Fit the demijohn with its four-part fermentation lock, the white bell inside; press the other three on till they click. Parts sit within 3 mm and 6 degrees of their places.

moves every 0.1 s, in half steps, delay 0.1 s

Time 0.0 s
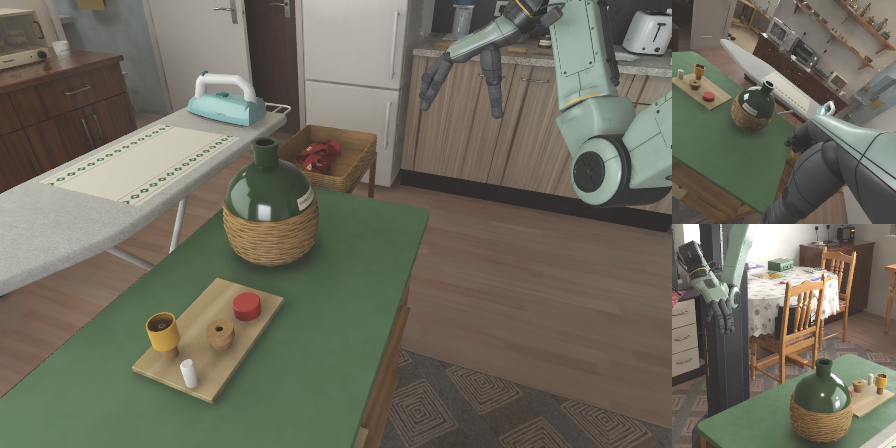C534 R563564447500600500407500536115t519487648i527625649m505626650r484626645e601563377

hold
Rm500498500
Ri497500500m500477498r500488501
Ri495500500m501448482r500451492
Ri493500499m502435455r502430465
Rm502453449r503439438
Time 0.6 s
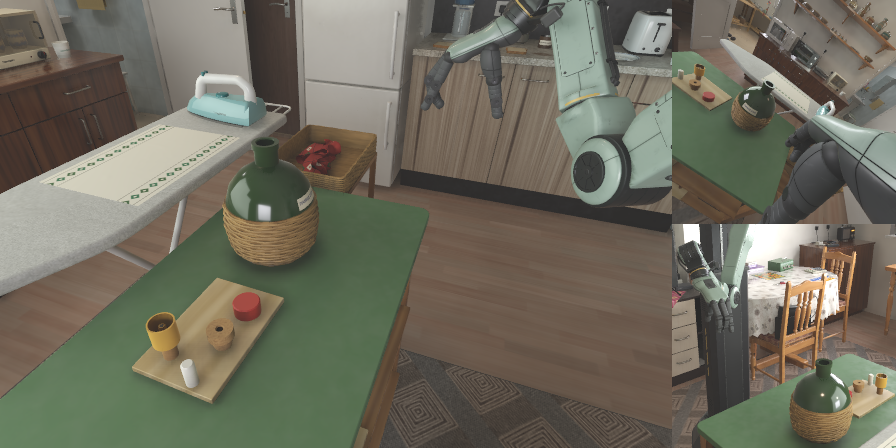C534 R562564447500600500407500536092t519487648i522624649m506573631r483577636e601563377

Rm502479463r504471444
Rm501495486
Rm501498492
Ri500501500m500500494
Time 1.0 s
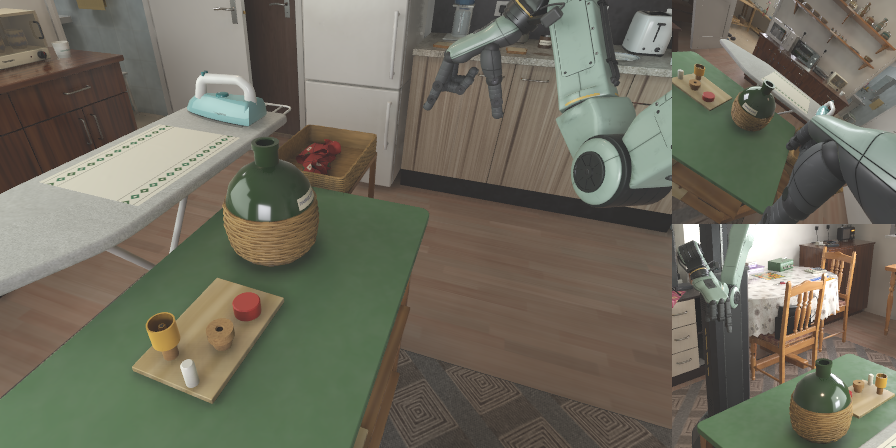C534 R562564447500600500407500536080t520487647i520621650m508552594r487548581e601563377

R487500490499502503500t500503501i500497500r500500499
R472500477497506503500t500507501i500494500
R452506459494512507500t500510501i500491500
R432514443492518512500t500511500i500490500
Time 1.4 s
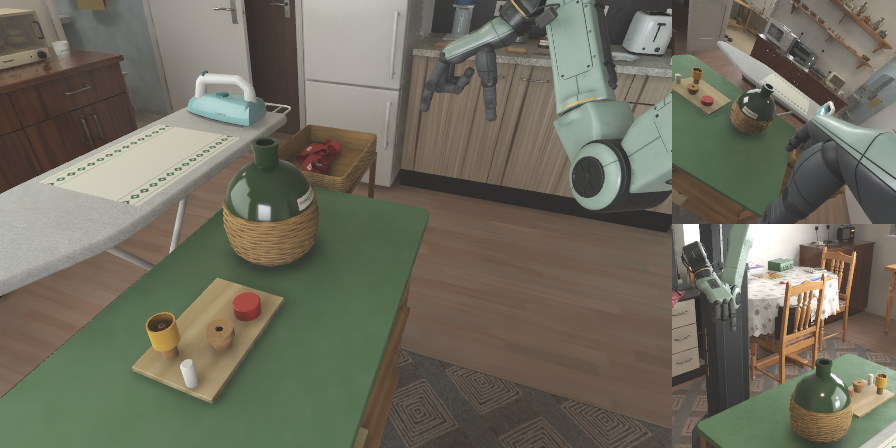C534 R556564442497600498409498540070t520494649i520614650m508553589r487548580e599566374

R422522434489522515500t500510500i500490500
R420526433487524516500t500511500i500490500
R422532434487526516500t500511500i500495500
R424536433486526519500t500505500i500496500
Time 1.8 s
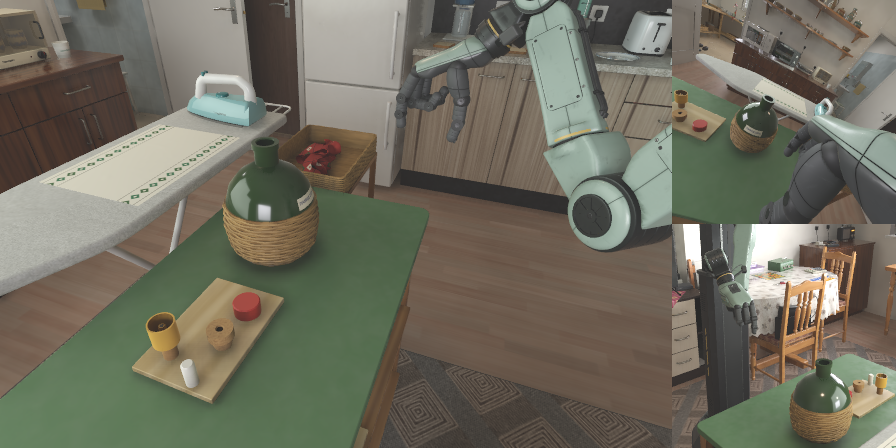C534 R538570427485598490418493557051t520507649i520602650m508553589r487548580e596573359

R427540434487528520500t500504500
R427542436487528520500i500496500
R427544436486528519500t500508500i500490500m500500497r500501497
R427544436486528519500t500501500i499500500m500500501r499500500
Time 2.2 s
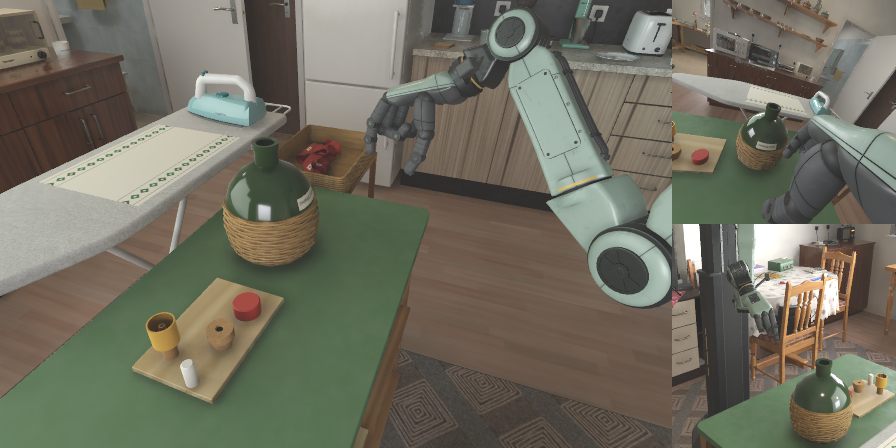C534 R521579413469594485433490574044t520512649i520597650m508553589r487548579e597578341

R430546437487530520500m500500501r500500501
R430548437487530520500
R430550437487528520500
R428554438487528520500
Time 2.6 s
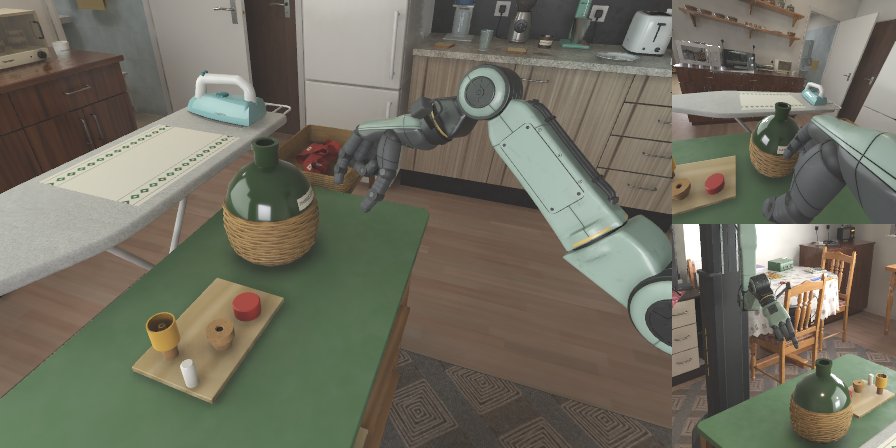C534 R505588399452586484453490588045t520512649i519600650m508553590r487548580e602581327

R428556438486528519500
R428556438486528519500
R431556439488526518500
R434556442490524517500
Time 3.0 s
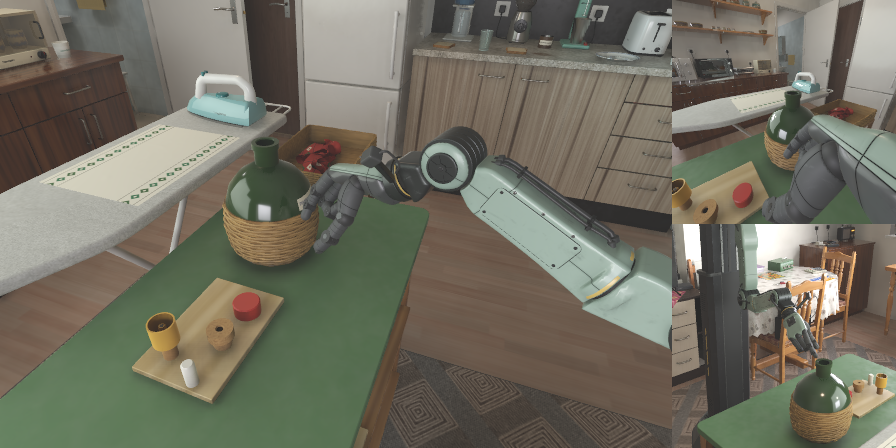C534 R488600386438578487473495596045t520512649i519600650m508553590r487548580e606581322

R435558444491522514500
R431562445490520513500
R429566446492516512500
R430568448
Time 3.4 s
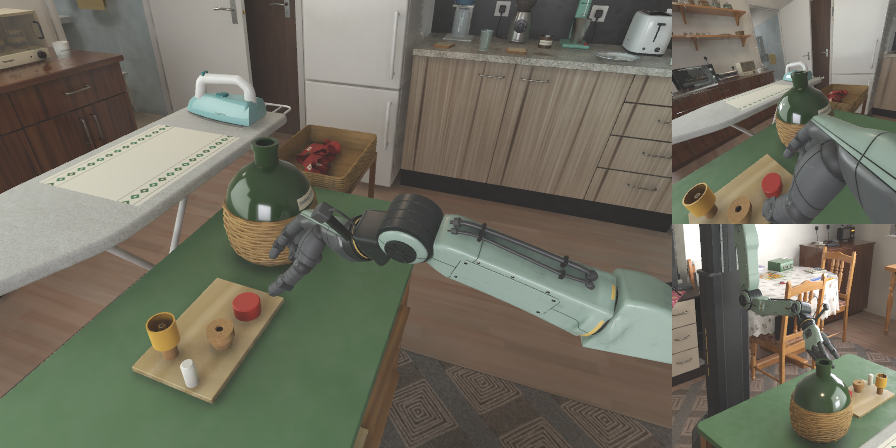C534 R473613374429570492488499599045t520512649i519600650m508553590r487548580e602581322

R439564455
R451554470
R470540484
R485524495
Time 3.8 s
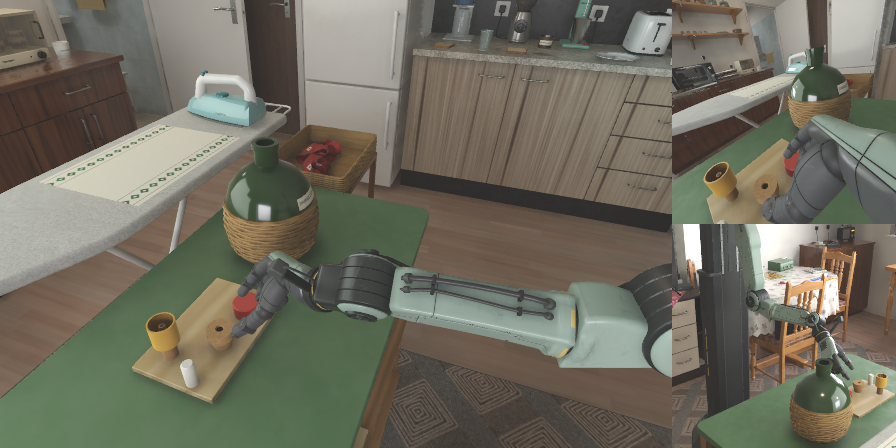C534 R462625367429570492489499599045t520512649i519600650m508553590r487548580e593580323

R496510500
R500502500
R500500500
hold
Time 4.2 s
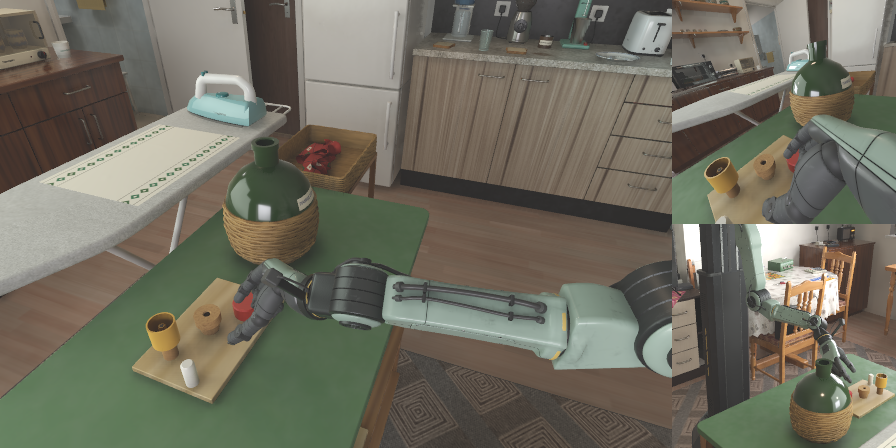C534 R461627367429570492488500599045t520512649i519600650m508553590r487548580e592580323

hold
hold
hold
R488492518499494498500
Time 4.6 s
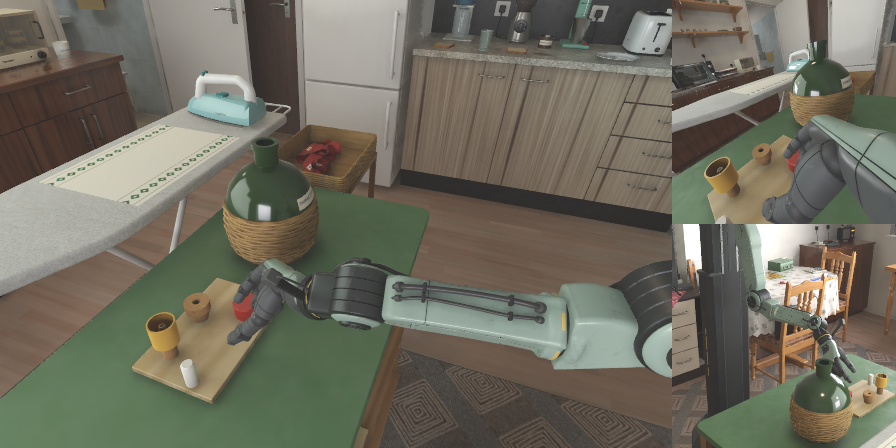C534 R461627367429570492488500599045t520512649i519600650m508553590r487548580e592580323

R473486536500486496500
R460486550502478493500
R456494558503474490500
R456498556503478490500
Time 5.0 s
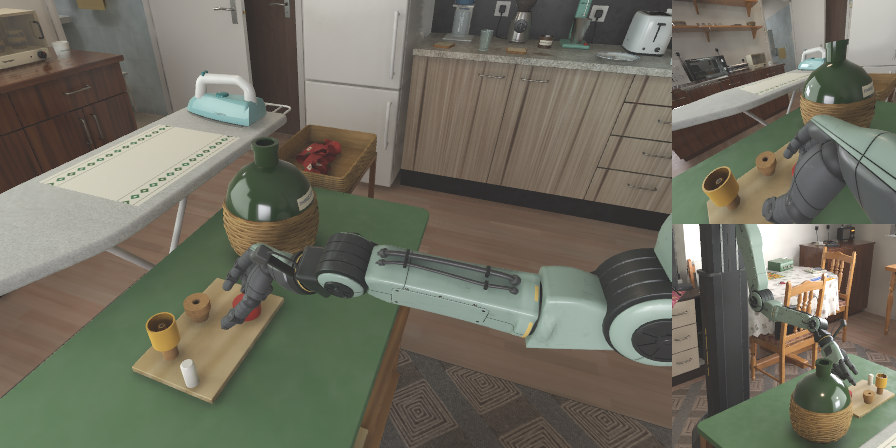C534 R454625377434573482474500596045t520512649i519600650m508553590r487548580e583578329

R459506544502486493500
R468508528501492497500
R484506513
R494502502
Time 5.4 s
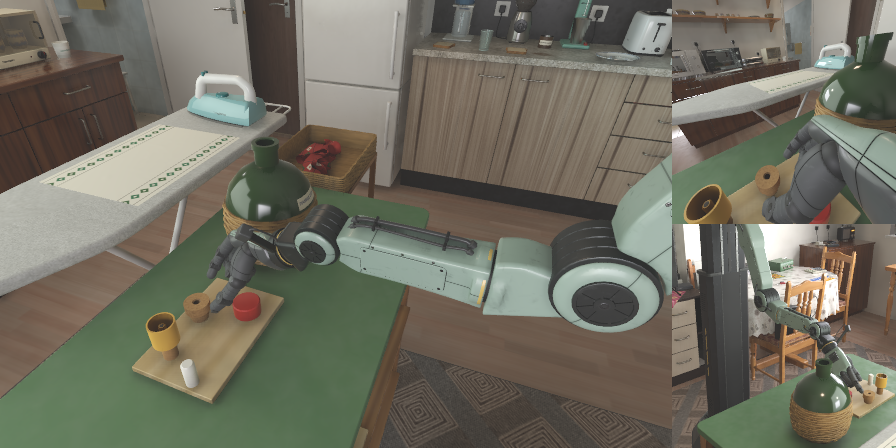C534 R447626383438575478466500594045t520512649i519600650m508553590r487548580e574574335

R500502500
hold
hold
R497502499t499501500
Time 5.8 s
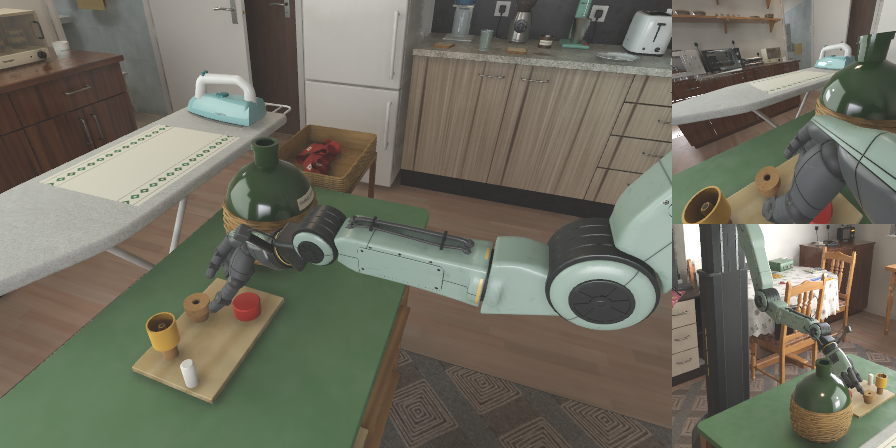C534 R447626383438575478467500594045t520512649i519600650m508553590r487548580e574574335

R491510499499496503500t499504500i500496500
R483518500496492506500t500505500
R479524502497492508500t500505500i500495500
R477526501498494505500t500504500i500495500
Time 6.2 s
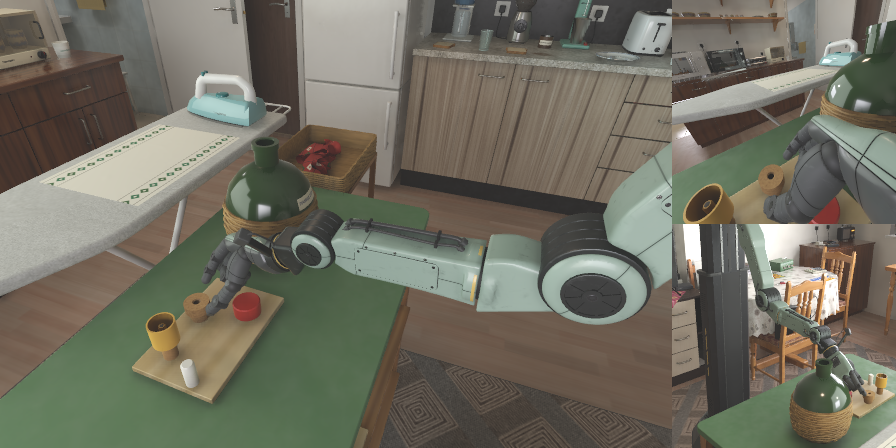C534 R443630383436573474462500593039t519516649i519596650m508553590r487548580e571573337

R479526495499496503500t500504500i500495500
R481520495t500504500i500495500
R487514494t500504500i500495500
R492506497t500504500i500494500
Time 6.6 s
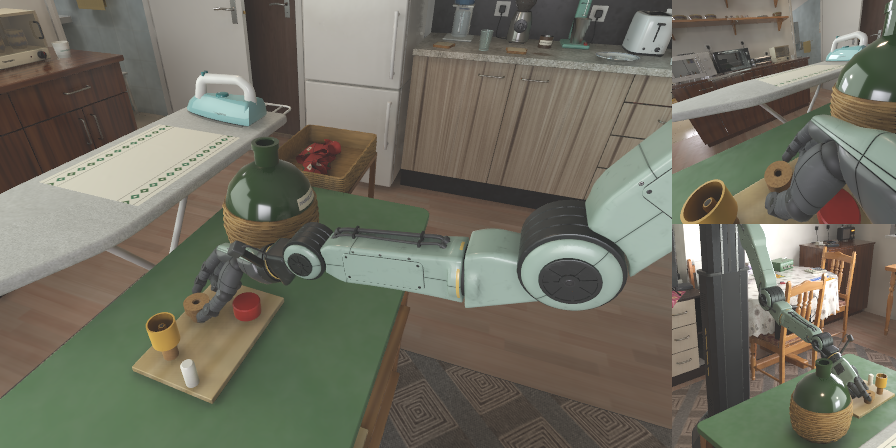C534 R439634382436572472461500592032t519520649i519591650m508553590r487548580e566570339

R497504499t500504500i500494500
Rt500504500i500494500
Rt500504500i500494500
Rt501500500i500498500
Rt501506499i501494499m500500499r500500499
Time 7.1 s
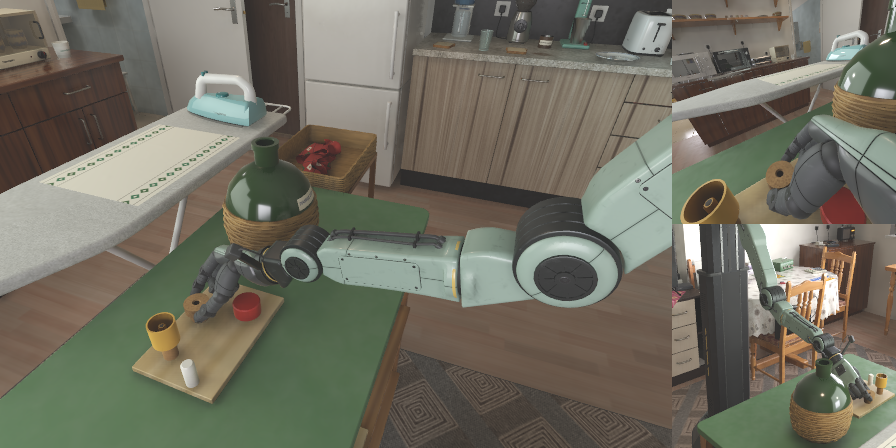C534 R439635382436572473461500592025t519524649i519585651m508553590r487548580e565570339

Rt501512498i502488497m500500496r500500496
Rt501516497i502484496
Rm500500496r500500496
R500498500t501517497i502485497m500500496r500500497
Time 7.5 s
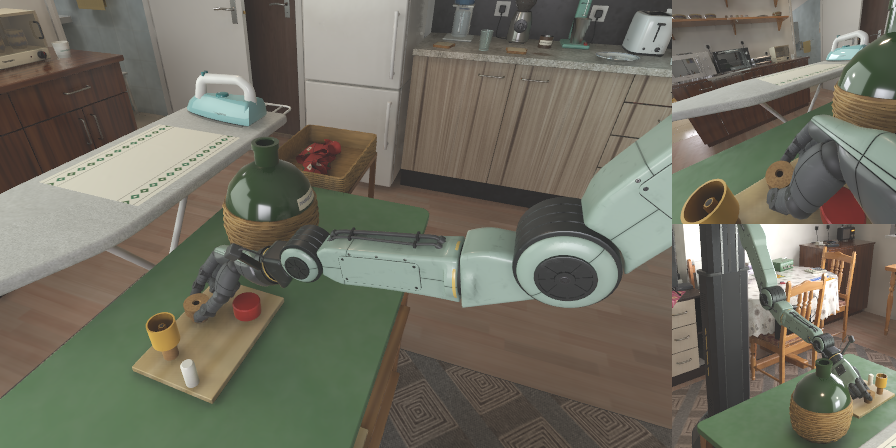C534 R439635382436572473461500592023t519525649i520583650m508553586r487548576e565570339

R500486500m500500496r500500497
R500472500m500500496r500500497
R504448505500506500500i502484496m500500496r500501497
R509428512500510500500
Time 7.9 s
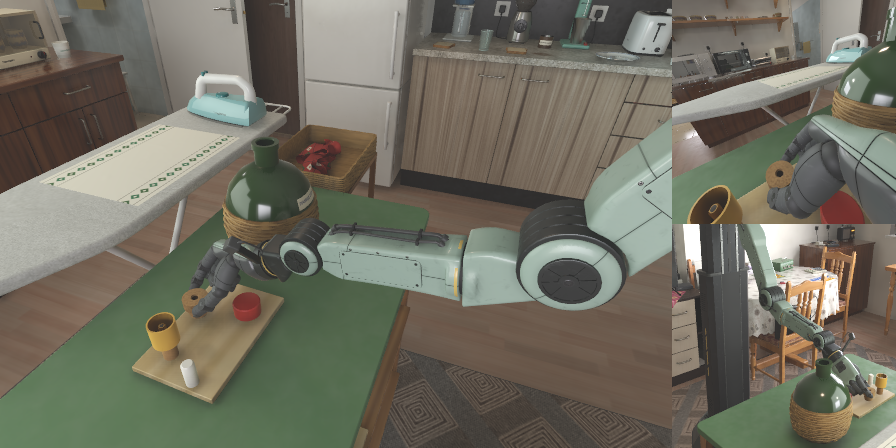C534 R439629383436572474463500593023t519526649i520584650m508553580r487549572e567571338

R511414523500514500500m500500497r500501497
R516408535500518500500m500501497r500501497
R519408542500520500500
R520412546500520500500
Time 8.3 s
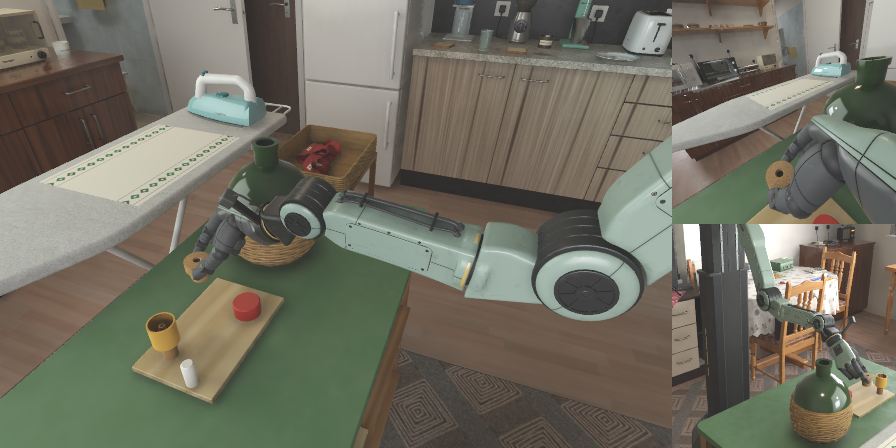C534 R443609390433572482475500597024t519525649i520583650m508554577r487550569e571573337

R522416551500520500500m500500499r499502499
R524416555500522500500
R526418556500522500500
R527420558500522500500
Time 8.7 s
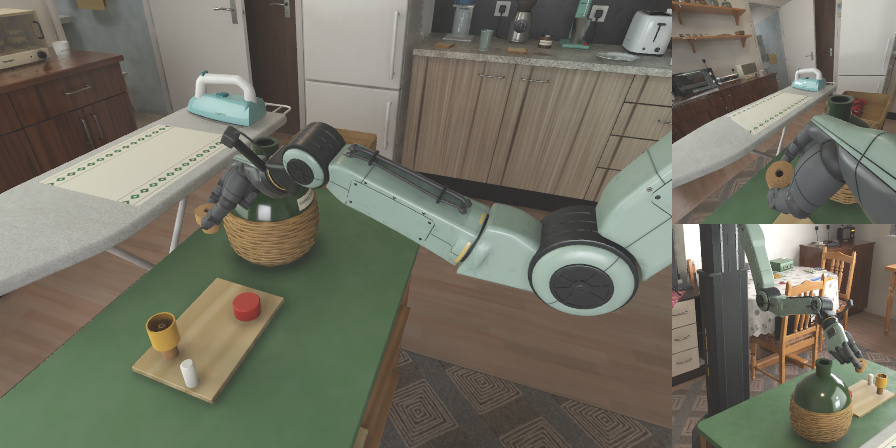C534 R448591401430571493490500600024t519525649i520583650m508554576r486552568e570572339

R527424563500522500500
R528426564502522499500
R529428568502522499500
R532434571500522500500
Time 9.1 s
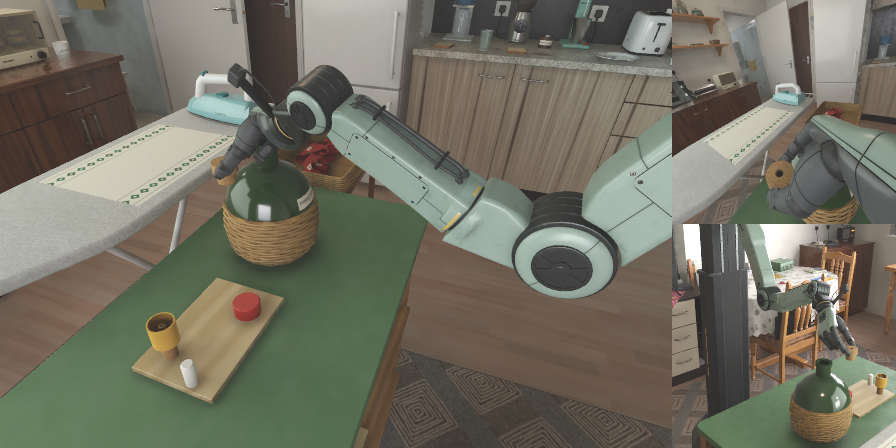C534 R455575416430571505507500600024t519525649i520583650m508554576r486552568e566569344

R534440575499520498500
R535448577499520498500
R535468577500518500500
R532492571502514499500
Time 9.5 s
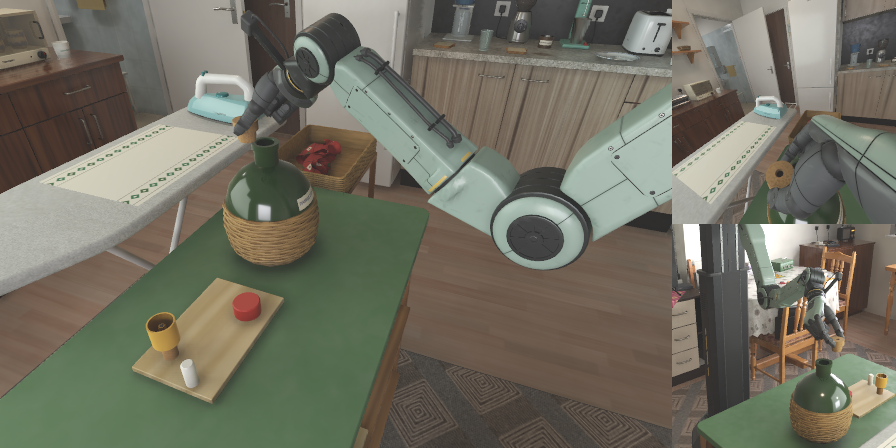C534 R462564433432572514521501598024t519525649i520583650m508554576r486552568e562565351

R522516551502510499500
R514530531500506500500
R507526512
R501514504
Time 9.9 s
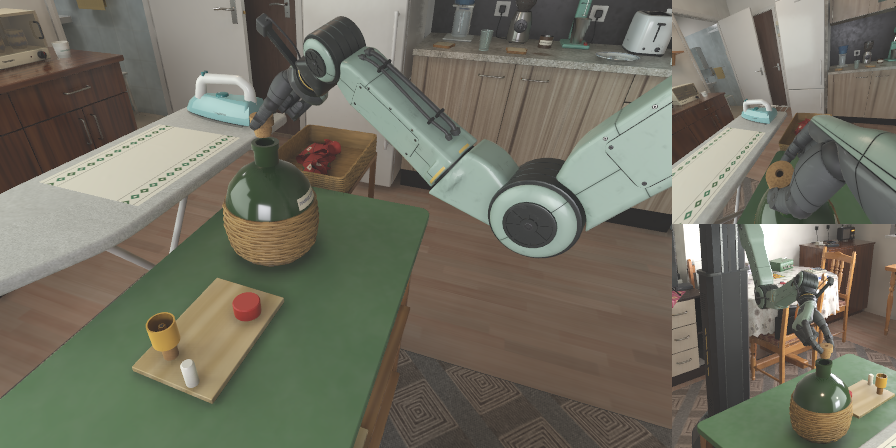C534 R466569441433572517526501597024t519525649i520583650m508554576r486552568e564565353

hold
hold
hold
R501506504
R502512506
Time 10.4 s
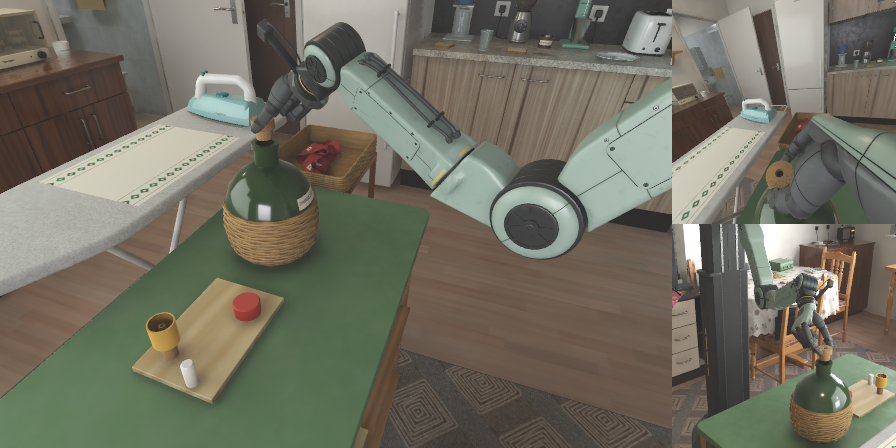C534 R466570441433572518526500597024t519525649i520583650m508554576r486552568e564565353

R501516504
R500520500
R500522500
R500522500
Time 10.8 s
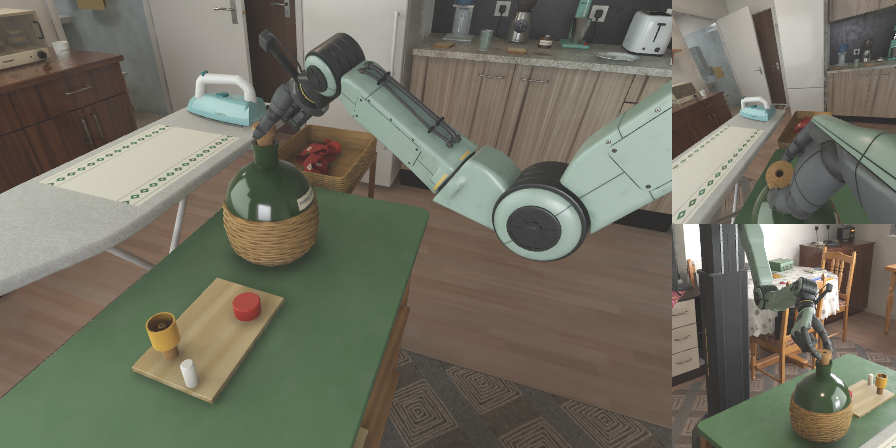C534 R466574442433572518526500597024t519525649i520583650m508554576r486552568e565565353

R500518500
R500512500
R500506500
hold
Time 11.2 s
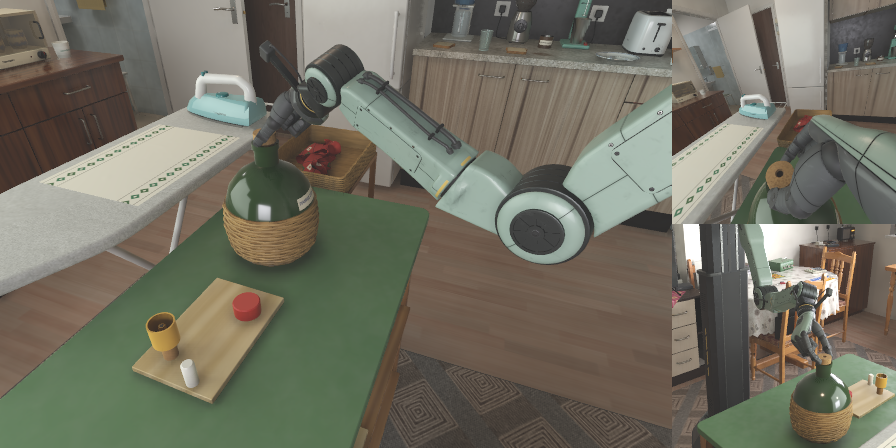C534 R466577441433572518526500597024t519525649i520583650m508554576r486552568e565566352

hold
Rt502512498i502488498
R500500500500498500500t500504499i500496499
Rt500499500i500501500
hold
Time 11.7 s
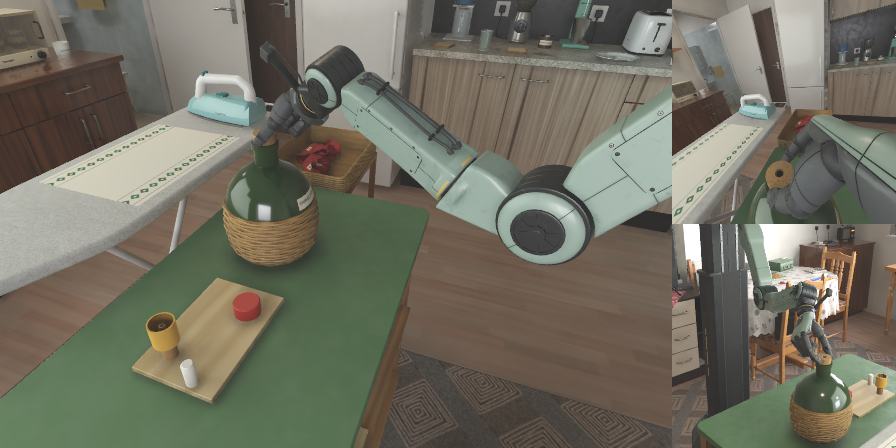C534 R466577441432572517525500597025t519524649i520584650m508554576r486552568e566566352

Rt500499500i500501500
R500498500
R500492500500502500500t500497500i500503500
R500484500t500494500i500508500m500499504r500498503
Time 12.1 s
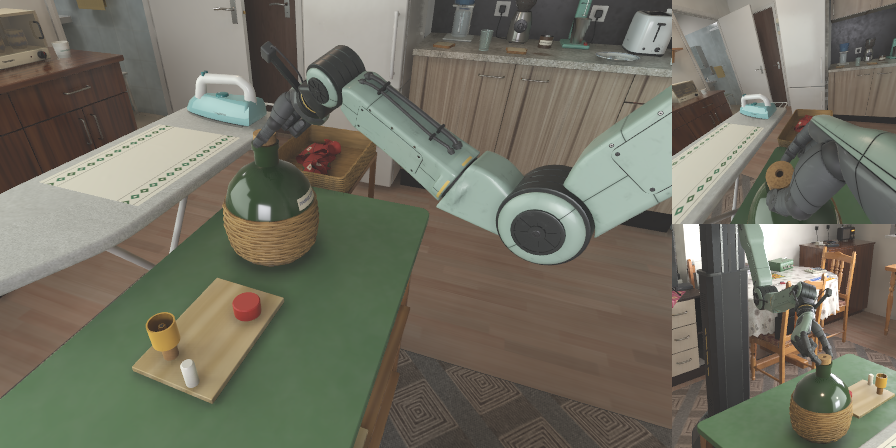C534 R466576442433572517525500597028t519522649i520586650m508554576r486552568e565566352

R499476496500502500500t500492500i500509500m500499507r501497507
R499474492t500496500m500501508r501497508
R496480480t500499500m500500507r500498508
R492488469m500500506
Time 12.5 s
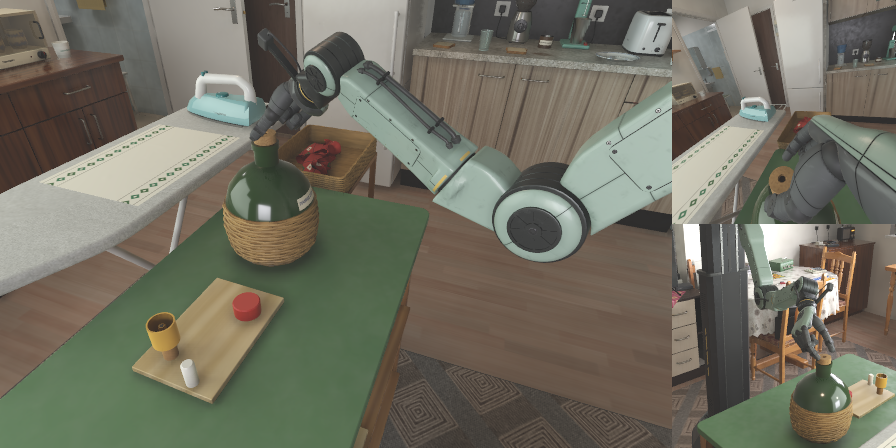C534 R466571439433572518526500596038t519516649i520595650m508554584r487549576e564565352

R489500461t500501500m500499505r500500503
R490506463
R494510474r500500501
R497512486m500500501
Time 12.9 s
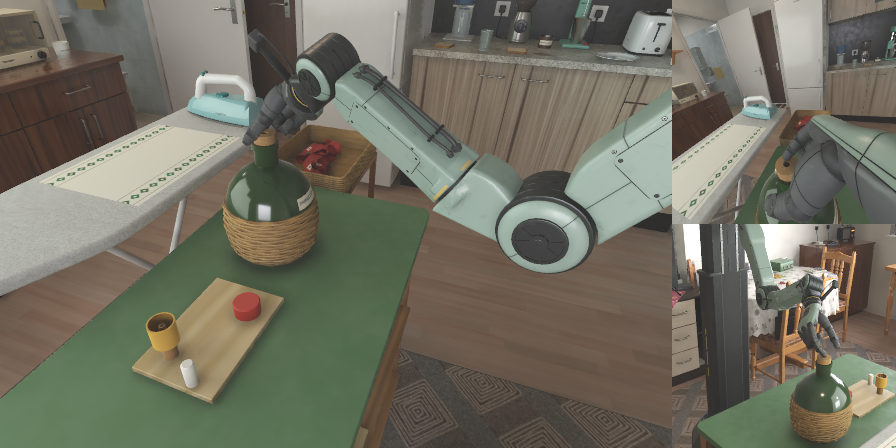C534 R464572432433572518526500596037t519517649i520595650m508553589r487548579e564567348

R499516496
R500518500
R501522497
R501530497
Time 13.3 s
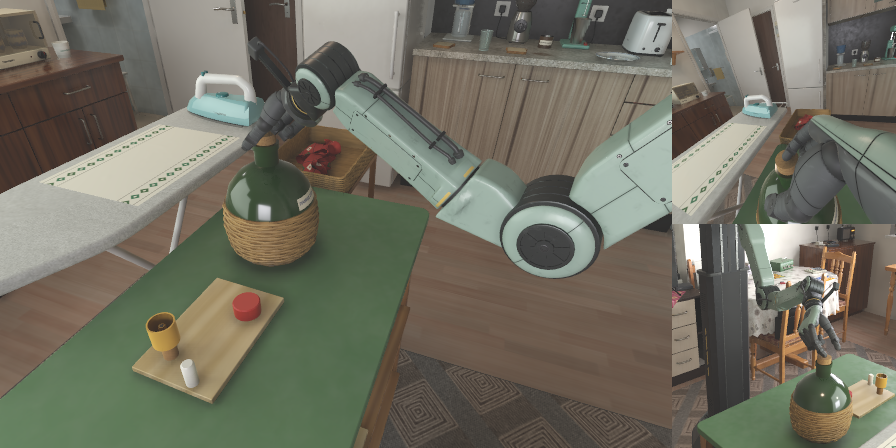C534 R464574432432571519526499596037t519517649i521595650m508553590r486548579e565567347

R499534498i498500500
R497538499
R497536499
hold
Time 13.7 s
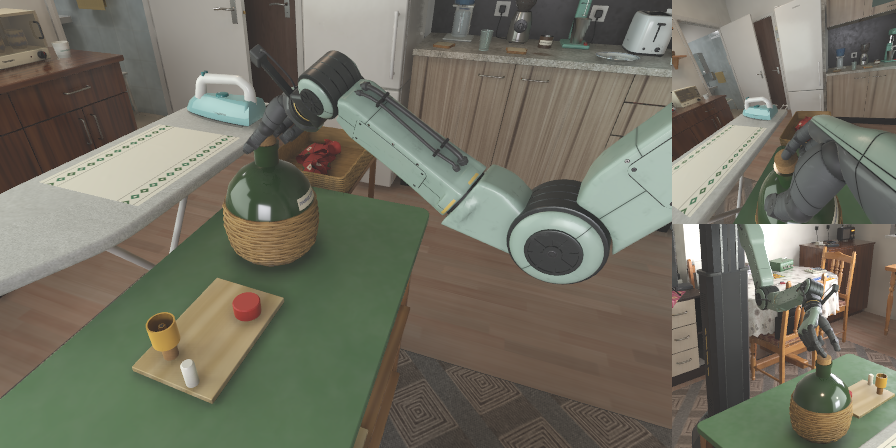C534 R465575431432570521527497596037t519517649i523595650m508553590r486548579e566568346

hold
R496520501t500496500i495504500
R494504502t500495500i494506499
R491482495490498497500
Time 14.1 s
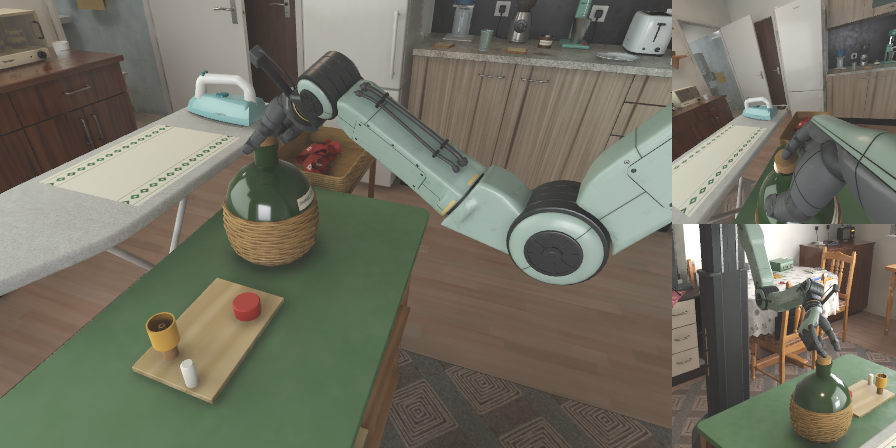C534 R464574431432571520526498596040t519515649i521596650m508553590r486548579e566568347

R492466480493496498500i494506499
R486468448496492501500i498503500
R482490417499488503500i501499500
R477518404499486503500i502498500
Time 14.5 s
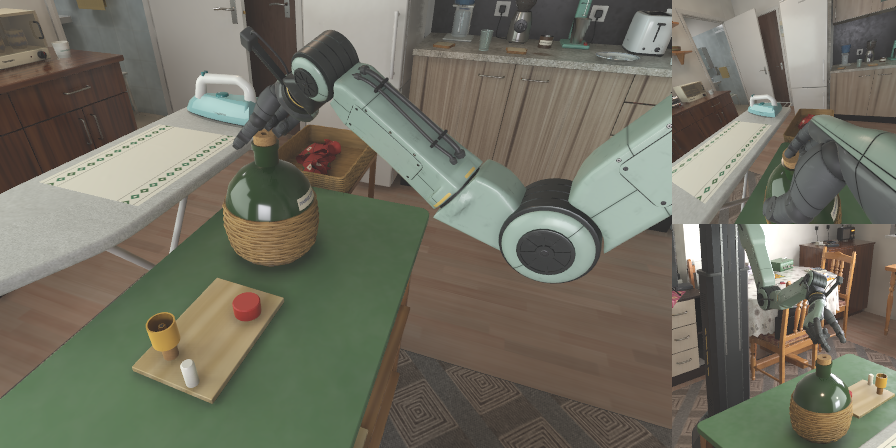C534 R461570420431571514521500598045t519512649i518602650m508553590r486548579e565569344

R475536404501486502500
R477550408501484502500
R478556412499482503500
R479560414499482503500
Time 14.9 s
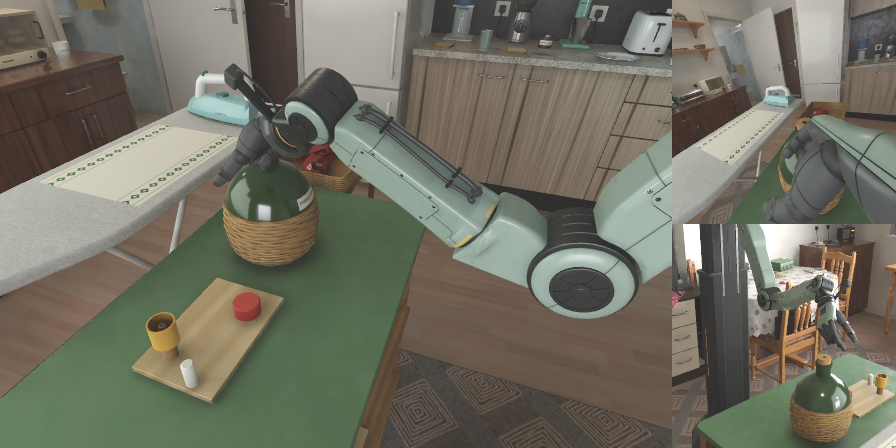C534 R455579399429570507510500600045t519512649i519600650m508553590r486548579e571573335

R478564416499482503500
R477566419499482503500
R477570421499482503500
R476572423499484503500
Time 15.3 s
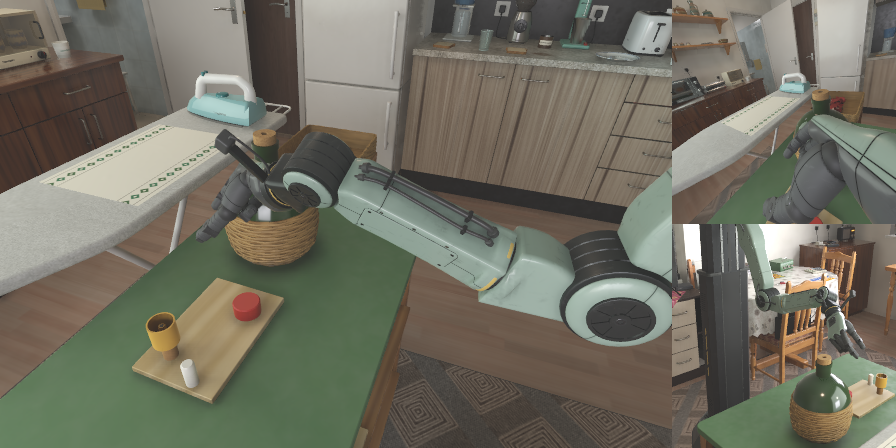C534 R450594381428569497496500600045t519512649i519600650m508553590r486548579e576576329

R476576428499484503500
R474578433501484502500
R474580439501486502500
R476568456499490503500
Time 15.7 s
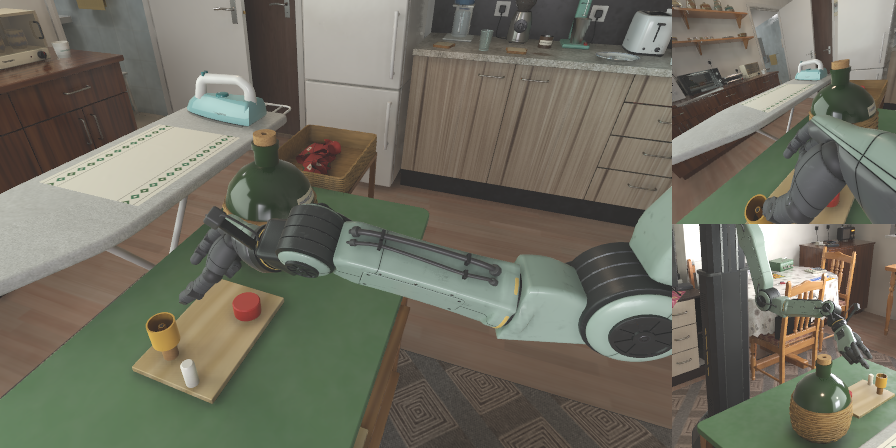C534 R444611366428568489485500599045t519512649i519600650m508553590r486548579e577576326

R481554473498494501500
R487532488
R494514496
R498504501
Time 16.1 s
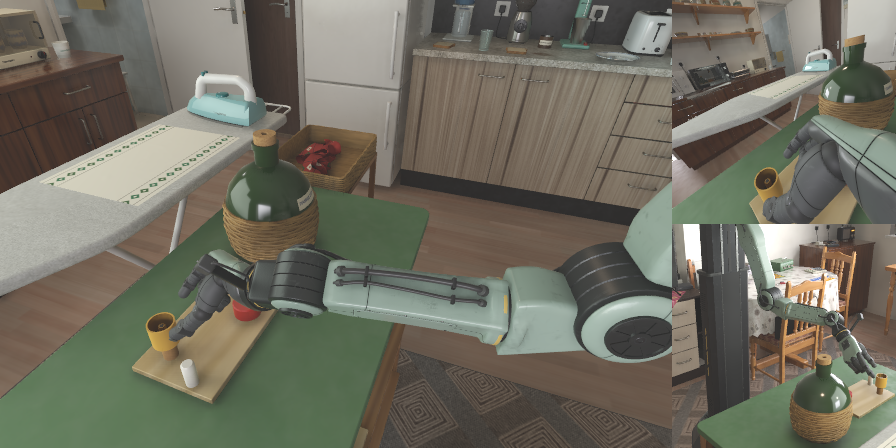C534 R441619362428568487483500598045t519512649i519600650m508553590r486548579e575576325

hold
hold
hold
R491508499t500504500i500496500
R481518497t500505500i500494500
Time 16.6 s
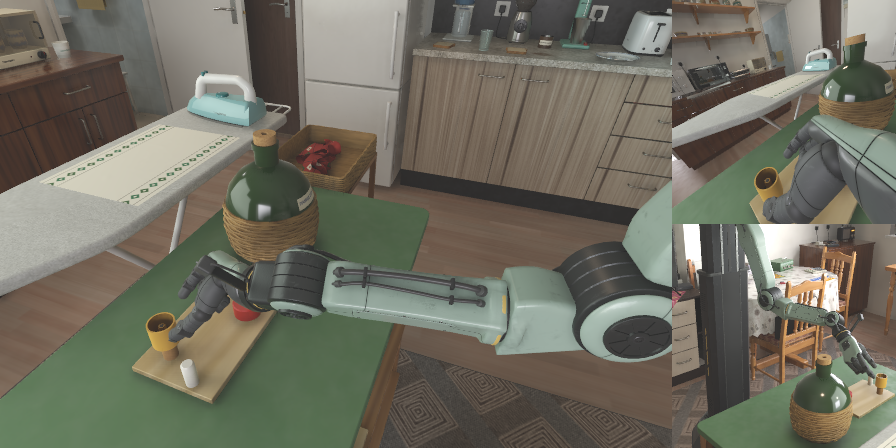C534 R440620362428568487483501598044t519513649i519600650m508553590r486548579e574575326

R476522494t500505500
R476522494t500504500i500495500
R477522496t500504500i500495500
R480518497t500504500i500495500
